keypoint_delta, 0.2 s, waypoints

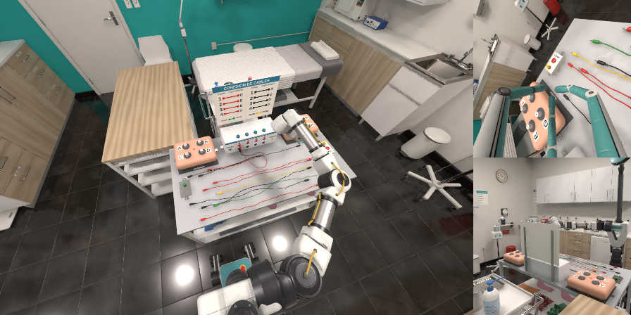R 427 774 661, 71 65 27, -60 76 -23, 20, tips 0 -22 199, 12 6 199, -11 6 199. Base. Camera 968, 0 84 55, 100 0 0

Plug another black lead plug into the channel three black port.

R496535515497503500502496502t500500500i500500500m500501500 B500500500
